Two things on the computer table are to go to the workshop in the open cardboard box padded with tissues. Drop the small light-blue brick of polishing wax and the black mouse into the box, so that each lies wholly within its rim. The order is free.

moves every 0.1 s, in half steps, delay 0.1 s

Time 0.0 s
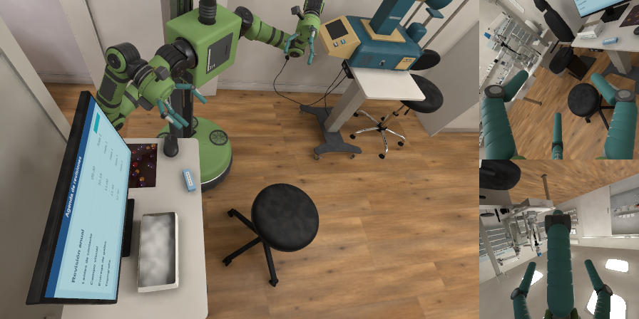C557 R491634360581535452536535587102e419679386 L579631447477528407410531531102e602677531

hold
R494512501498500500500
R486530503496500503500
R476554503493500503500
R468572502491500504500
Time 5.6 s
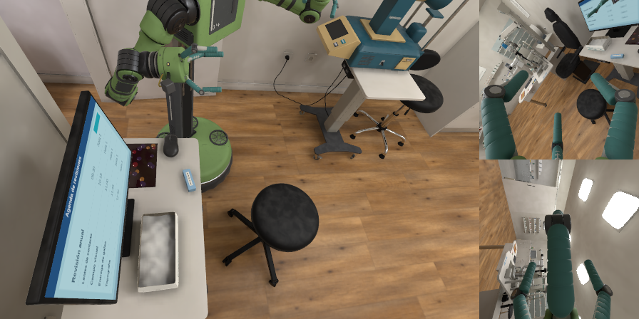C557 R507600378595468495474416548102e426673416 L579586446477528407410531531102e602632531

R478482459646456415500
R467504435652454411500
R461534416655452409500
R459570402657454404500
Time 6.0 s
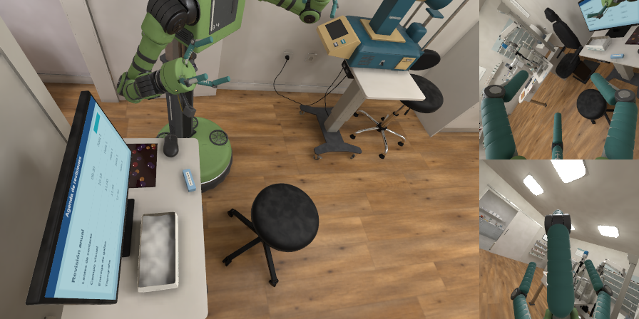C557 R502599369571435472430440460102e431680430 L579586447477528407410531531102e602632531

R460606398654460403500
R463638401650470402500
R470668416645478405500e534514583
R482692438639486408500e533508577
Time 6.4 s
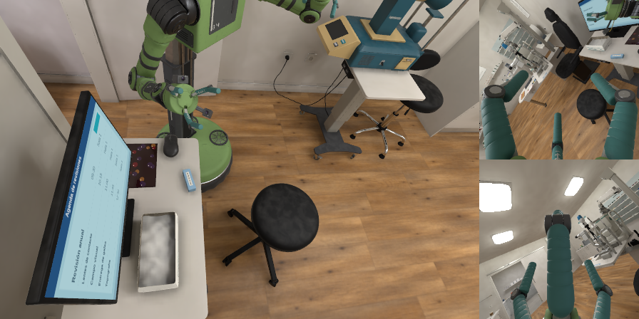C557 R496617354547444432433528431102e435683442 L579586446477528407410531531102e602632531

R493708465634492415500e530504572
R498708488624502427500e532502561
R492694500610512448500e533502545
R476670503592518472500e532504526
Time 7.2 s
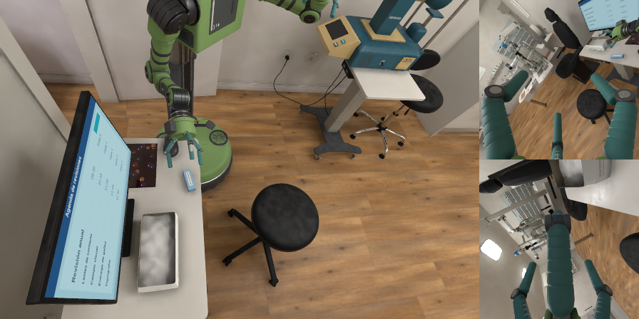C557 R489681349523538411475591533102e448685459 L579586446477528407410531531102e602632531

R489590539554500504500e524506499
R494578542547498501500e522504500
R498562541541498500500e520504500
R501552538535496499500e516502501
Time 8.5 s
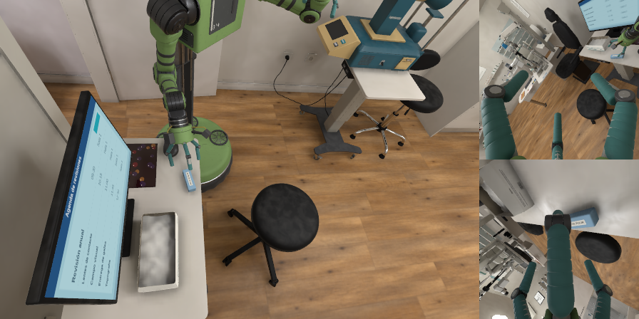C557 R488702362525573437473568568102e454686459 L579586447477528407410531531102e602632531

R510568478
R510576476
R510570478
R507558482500500500460
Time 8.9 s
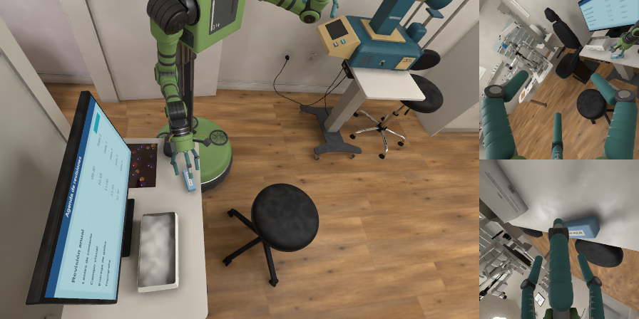C557 R489712358525574437473568569076e456686459 L579586446477528407410531531102e602632531

R506536489500500500460
R503518493500500500460
R502504498500500500480
R500504500
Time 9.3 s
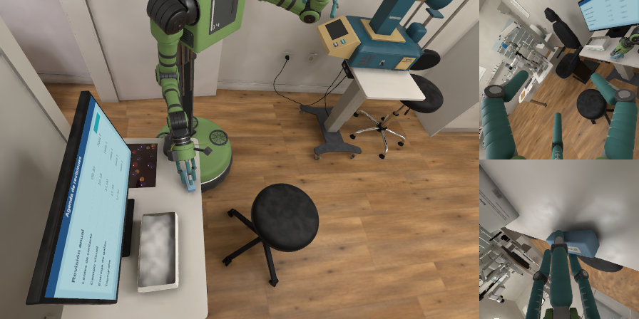C557 R490719356525573437473568568036e457687458 L579586447477528407410531531102e602632531

hold
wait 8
R498482492
R497456484e493504475
R494420469498502500500e497506452
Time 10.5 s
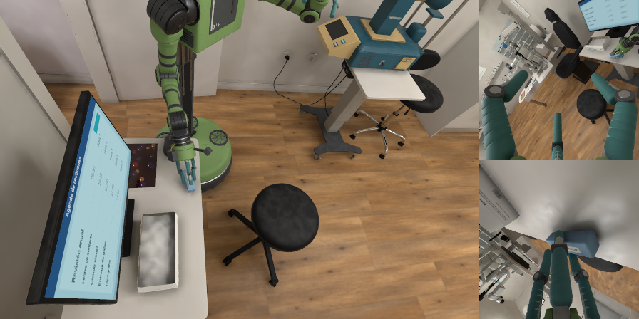C557 R490718355525574437473568569035e457687458 L579586447477528407410531531102e602632531

R491400455498504500500e501508431
R487396435496506499500
R482404416496508499500
R478428396496510499500
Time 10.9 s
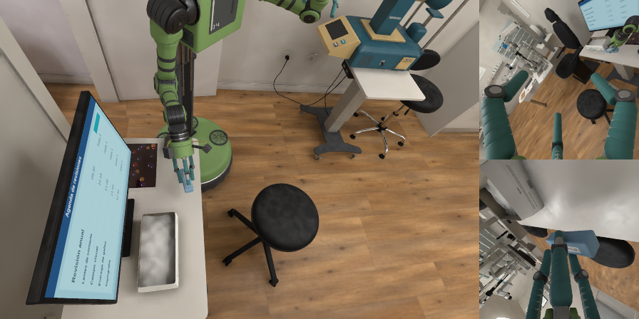C557 R489701347523573435475569568035e457688447 L579586447477528407410531531102e601632531

R475454381494510499500
R473478373494512499500
R473492371493512497500e506478403
R473500369493512497500
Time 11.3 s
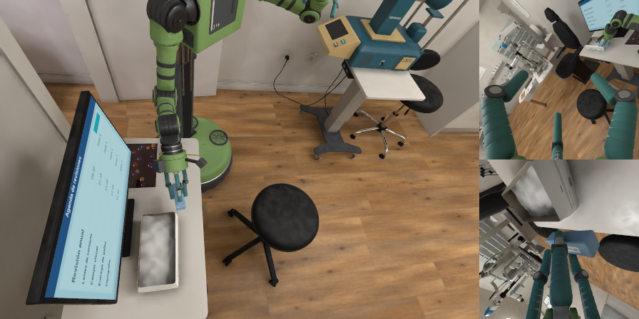C557 R484694323519570432481571568035e460686423 L579586446477528407410531531102e601632531

R473504369492512500500
R473506369492512500500
R473506369492512500500
R474506375492510500500
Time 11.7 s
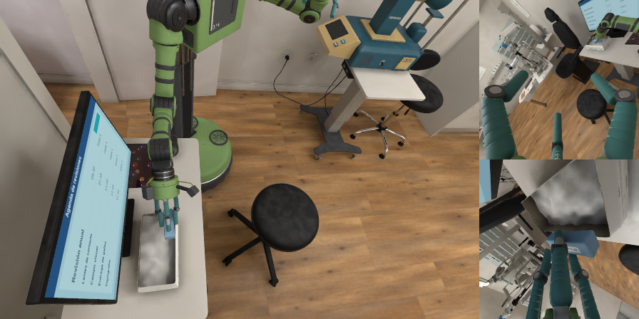C557 R479695300515568428486574566035e462679406 L579586446477528407410531531102e602632531

R475506383494510499500
R480504406494508499500
R485502432496506499500
R491502463
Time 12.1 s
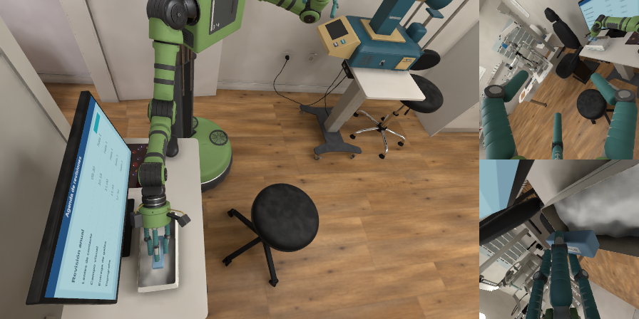C557 R475695282512565425490576564035e464670393 L579586446477528407410531531102e602632531

R497502484498502500500
hold
hold
hold
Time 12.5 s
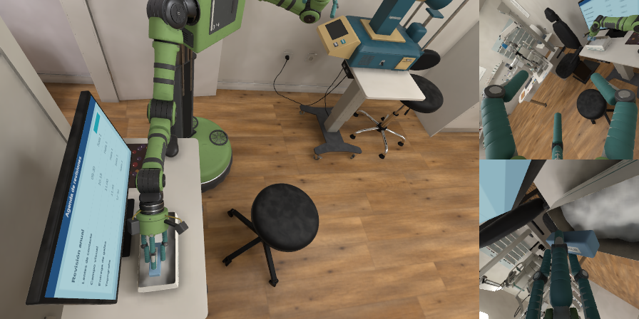C557 R475695280511565424491576564035e464669392 L579586447477528407410531531102e602632531

hold
hold
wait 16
R501520496
R502540491
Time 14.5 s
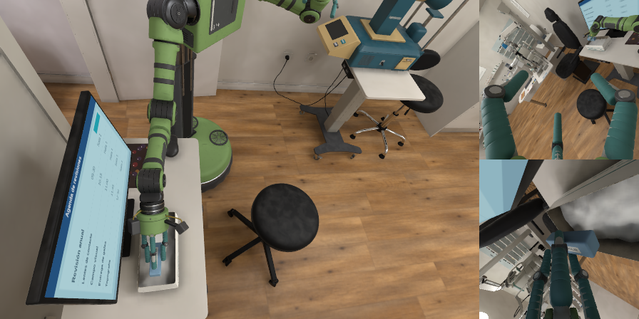C557 R475696280511565424491576564035e464669392 L579586447477528407410531531102e602632531

R504560489
R504568487
R502570489
R500566492
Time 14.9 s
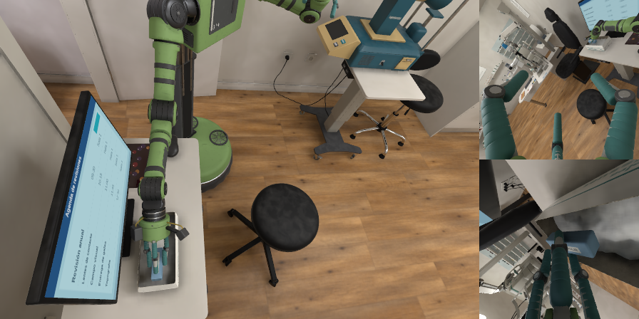C557 R475706278511565425491576564035e465668391 L579586446477528407410531531102e602632531

R501558494
R501546494
R501532496
R500516498500500500512
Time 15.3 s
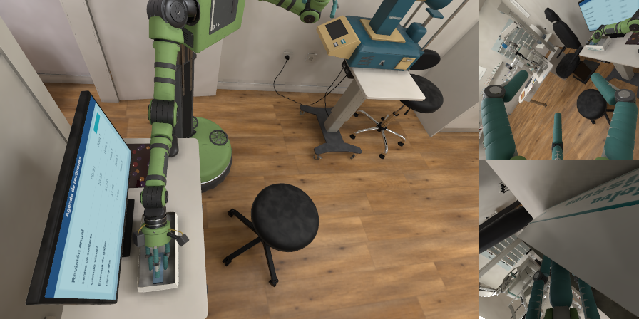C557 R475716276511565424491576564035e466665388 L579586446477528407410531531102e602632531

R500506500
hold
R500504500
hold
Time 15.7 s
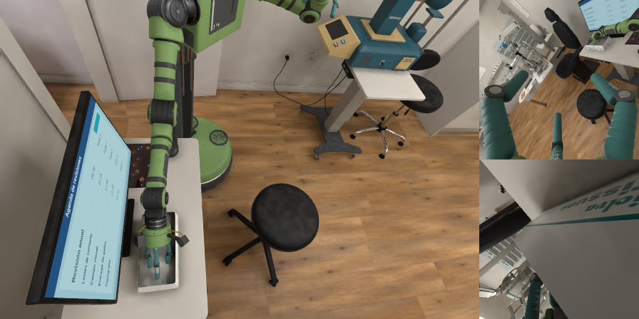C557 R475717276511565424491576564047e466664387 L579586447477528407410531531102e602632531

hold
hold
R500498500
R500492500e494494501 L500492500e500492500
R500478500e494480501 L500478500e500478500
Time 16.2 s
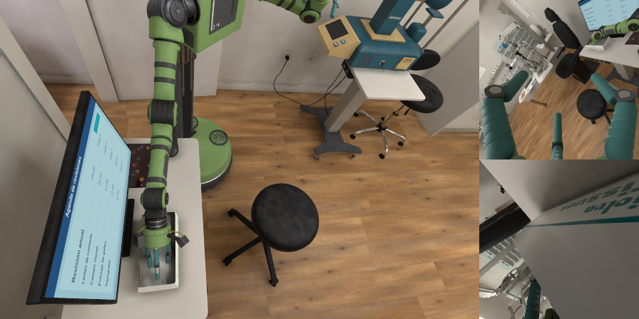C557 R476717276511565424491576564047e466664387 L579586447477528407410531531102e602632531

R498462500e496466503 L500460500e500462500
R500446500e499458504 L500446500e502448498
R500444502e499456504 L498444500e501444496
R500446502e498454502 L500446500e502448498
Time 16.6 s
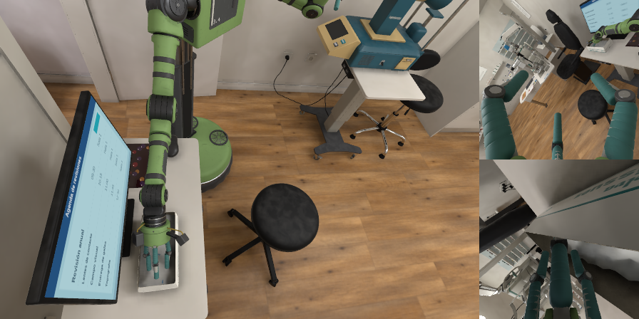C557 R475709276511564424491576564047e465658388 L579577447477528407410531531102e602624530

R500448500e500452502 L500448500e500448498
R500452500e500450500 L500452500e500452500
R500450500e500450500 L500452500e500452500
R500450500e500450500 L500450500e500452500
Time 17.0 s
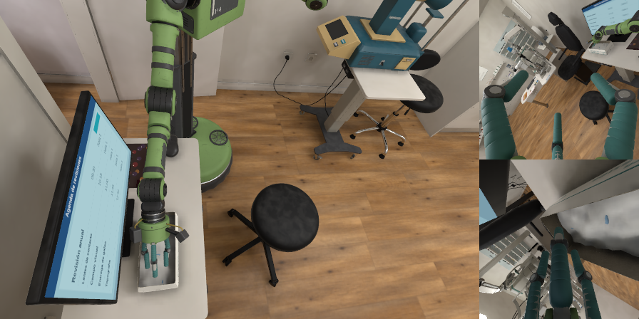C557 R475700276511565424491576564047e465649388 L579569446477528407410531531102e602615530

R500450500e500450500 L500450500e500450500
R500452500e500450500 L500450500e500450502
R500454500e500450500 L500456500e498454502
R500464500e501446496 L500464500e497462507
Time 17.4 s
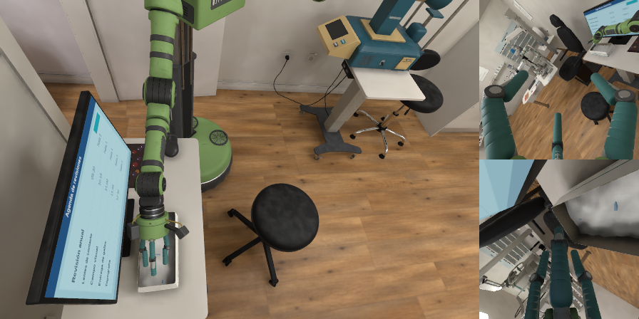C557 R475692276511565424491576564047e465640388 L579560446477528407410531531102e602606530

R500478500e501462496
hold
hold
hold
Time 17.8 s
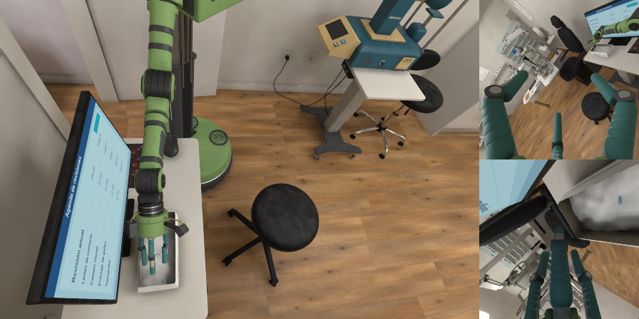C557 R475689276511565424491576564047e465635387 L579558447477528407410531531102e601604531

R500502520500498500503
R497506547500496502507 L500498500
R493508581502494502500
R490508604504494501505
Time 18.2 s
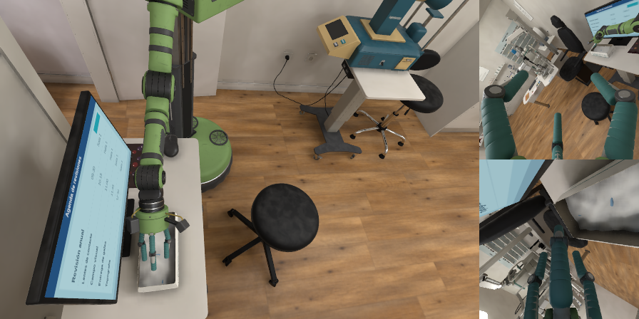C557 R475690281512565425489576564054e464639391 L579557446477528407410531531102e602604531

R488510618504494501500
R488512627504494501506
R490514628504492501500
R488514629506492501505
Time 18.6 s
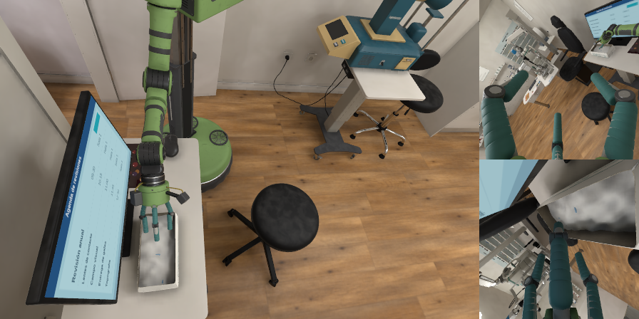C557 R473691301514567427486574565066e459652410 L579557446477528407410531531102e602604531

R490514628506492501500
R489512631506492501505
R491512630506492501500e466510617
R491512630504492501505e466502617
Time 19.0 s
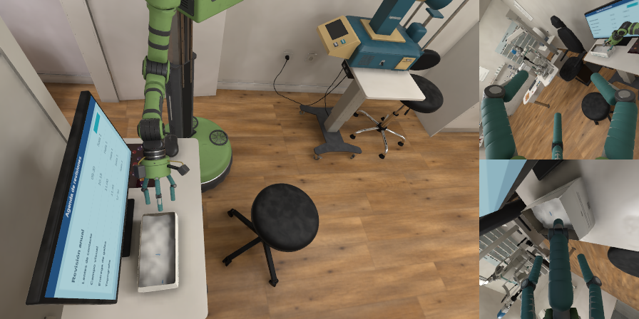C557 R471693324517569430483572567076e453658431 L579557446477528407410531531102e602604531

R490514628504492501500e468494616
R490514628506492501505e472486618
R490514628506492501500e476476617
R491514622506492501500e474468609
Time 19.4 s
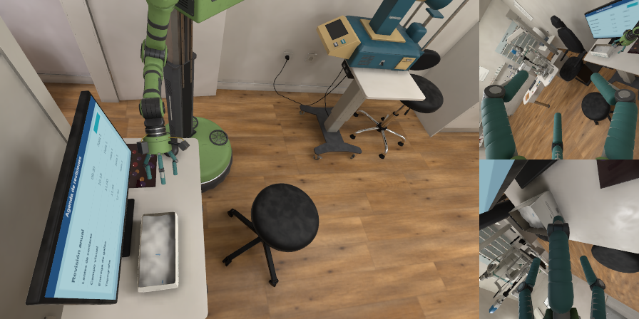C557 R470695347519572433479570568086e448658452 L579557446477528407410531531102e602604531

R494510585e461470573
Re444474527
R500502510e433480493
R499502504500500500505e432478485
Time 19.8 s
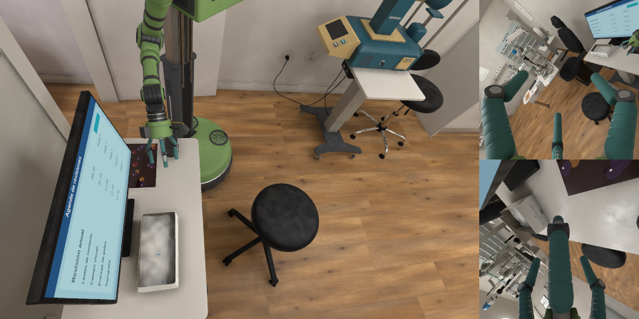C557 R469697360521573435477569569086e442653466 L579557447477528407410531531102e602603531

R497506539502498500500e445470519
R494508583504494501506
R490510618504492501500
R490510628504492501505
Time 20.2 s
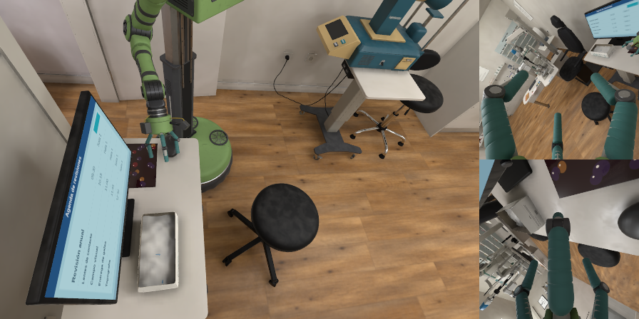C557 R468698372522574437475567570095e431645473 L579557446477528407410531531102e602604531

R491510622504492501500
R491512610504494501500e474428574
R491510589504494501500e469436553
R493508569e472448532
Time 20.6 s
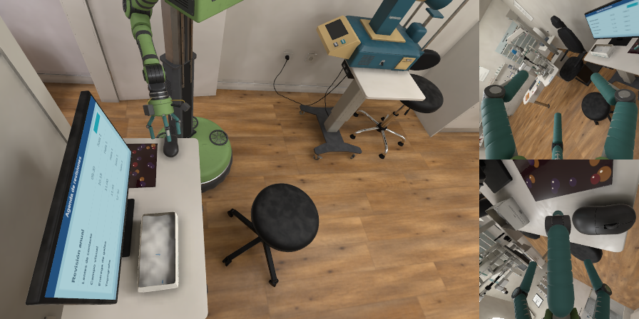C557 R466700392524576439471565570100e427633487 L579557447477528407410531531102e602604531

R496504542
R500502520
hold
hold
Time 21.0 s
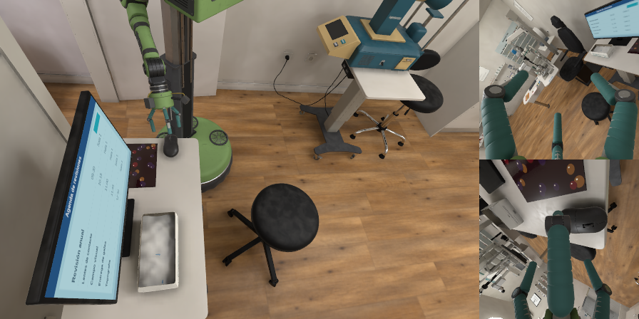C557 R466700397524576440471565570100e426629490 L579557447477528407410531531102e602603531

hold
R505522493502500500500
R509546486
R512566479
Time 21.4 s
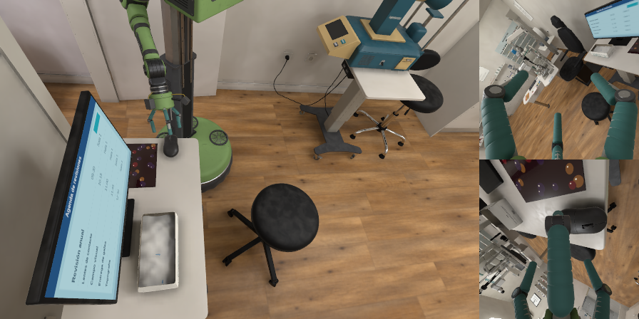C557 R466704396524577440471564571100e427632488 L579557447477528407410531531102e602603531

R512574477502500500500
R510568480
R507556484500500500460
R504536489500500500460
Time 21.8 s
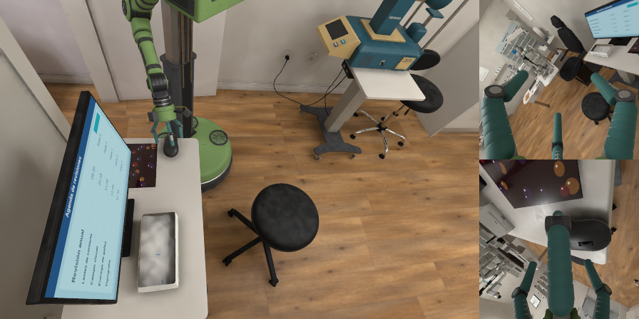C557 R468715393525577441471564571100e429637484 L579557446477528407410531531102e602603531

R501518496500500500460
R500506498500500500469
hold
hold
hold
